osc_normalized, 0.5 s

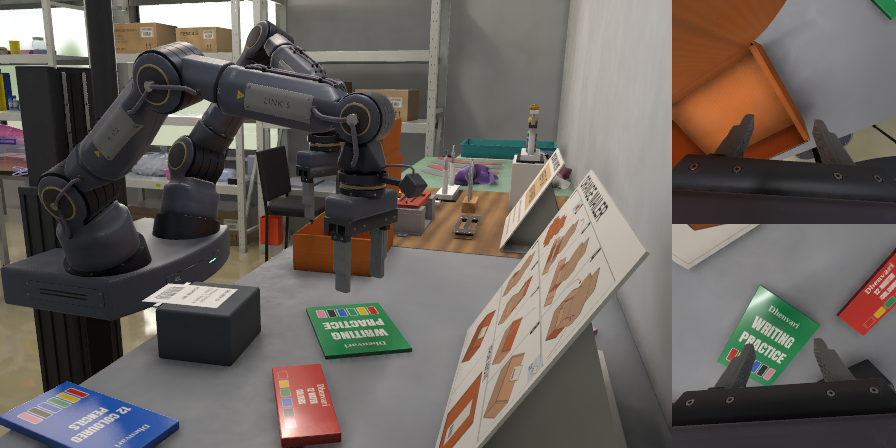R 631 -298 929, -1 1 -100, -37 -93 0, 70. L 470 15 949, 1 0 -100, -52 -85 0, 70. Base. Camera 837 -1050 1195, -30 92 -24, 95 31 1

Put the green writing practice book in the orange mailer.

[0.100, -0.150, -0.054, 0.005, 0.007, -0.545, -0.27, 0.125, -0.618, -0.033, 0.000, -0.001, -0.402, -0.28, 0.000, 0.000, 0.000]
